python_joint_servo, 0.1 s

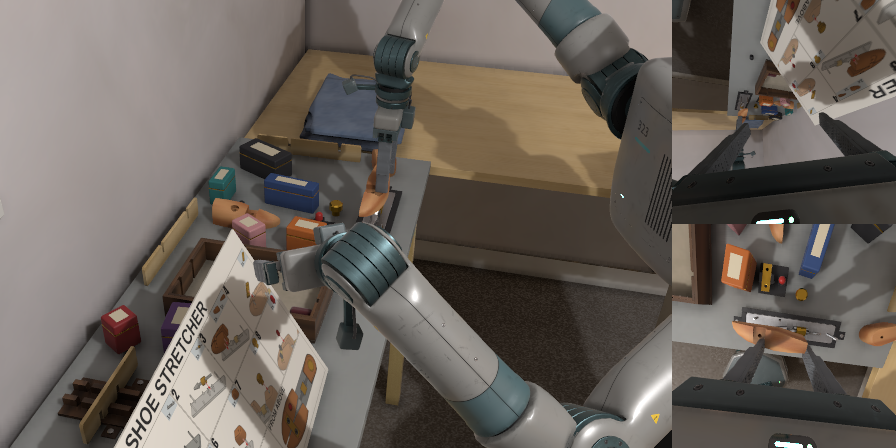R joints -33 129 16 127 -77 54 75, 461 -384 128, 2 -2 -100, -41 -91 1, 70. L joints 64 26 -28 86 94 -90 146, 698 83 284, 8 -82 -56, 99 12 -2, 128. Torso joints 671. Base. Camera 840 914 905, -17 -81 -55, -98 20 2
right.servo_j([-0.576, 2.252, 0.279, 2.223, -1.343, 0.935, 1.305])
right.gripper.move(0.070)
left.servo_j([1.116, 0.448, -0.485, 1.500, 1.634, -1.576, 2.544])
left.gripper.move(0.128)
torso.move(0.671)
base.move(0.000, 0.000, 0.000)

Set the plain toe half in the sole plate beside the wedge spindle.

right.servo_j([-0.673, 2.310, 0.321, 2.241, -1.365, 0.865, 1.392])
right.gripper.move(0.060)
left.servo_j([1.116, 0.448, -0.485, 1.501, 1.635, -1.576, 2.545])
